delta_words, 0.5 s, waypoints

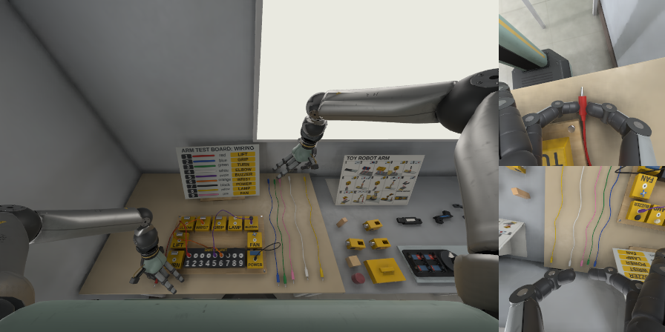R 214 556 462, 0 100 0, -97 0 -25, 16, tips 0 -18 129, 23 103 129, 0 16 130, -23 103 129. L -382 838 97, -1 88 -47, -96 13 26, 8, tips 0 15 129, 23 -103 129, 0 -11 131, -23 -103 129. Base. Head 0 49. Camera 843, 0 75 66, 100 0 0

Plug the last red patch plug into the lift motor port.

R right 0 open 1t500500500i500500500m500500500r500500500 L up 6 close 8t500496498i500510509m500506496r500509508 B500500500 E501500
